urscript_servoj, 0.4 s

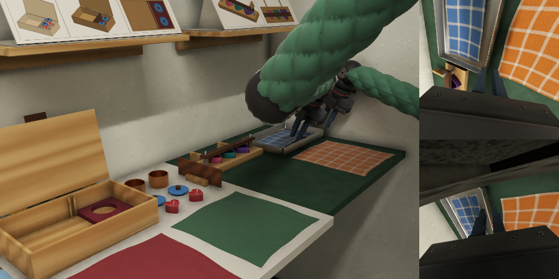R joints 18 16 3 85 21 -82 74, 845 -436 71, 37 8 -92, -91 -19 -38, 14. L joints 49 -1 -74 69 24 -83 -11, 802 -230 73, 37 8 -93, -90 -19 -38, 14. Torso joints 916. Camera -91 787 475, 77 -56 -30, -60 -80 -2
servoj([0.3192, 0.2868, 0.0611, 1.4790, 0.3713, -1.4348, 1.2848]) # right
rq_move(222) # right
servoj([0.8488, -0.0154, -1.2998, 1.2128, 0.4158, -1.4457, -0.1900]) # left
rq_move(222) # left
set_torso([0.916])

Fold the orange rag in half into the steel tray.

servoj([0.2027, 0.3294, 0.0635, 1.6365, 0.3754, -1.6257, 1.3348]) # right
rq_move(181) # right
servoj([0.7735, 0.0146, -1.2778, 1.3660, 0.5076, -1.5665, -0.1625]) # left
rq_move(180) # left
